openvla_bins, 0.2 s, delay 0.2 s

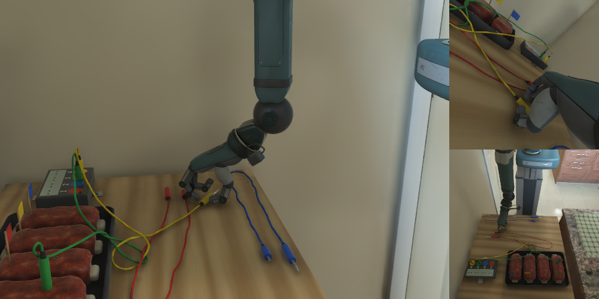R -42 109 1048, -10 93 35, -96 -18 20, 8, tips 17 30 106, 18 64 108, 6 43 74. Base. Camera 444, 0 -95 -32

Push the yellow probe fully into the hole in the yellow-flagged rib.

128 128 128 127 128 128 11 128 132 128 128 124 128 128 128 128 128 128 128
